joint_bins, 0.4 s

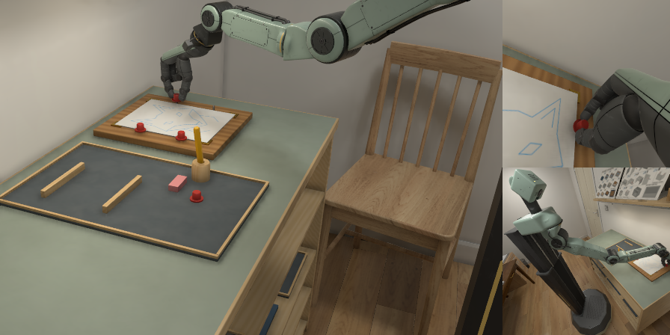R joints -14 46 47 1 -56 -2, 834 210 52, 0 0 -100, 96 27 0, 6, tips 17 39 149, 22 74 150, 8 54 76, -14 52 67. Torso joints 625. Camera -499 964 616, 70 -54 -46, -59 -81 6

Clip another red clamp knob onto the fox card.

128 128 136 128 120 128 30 129 124 128 127 133 128 128 128 134 128 127 134 128
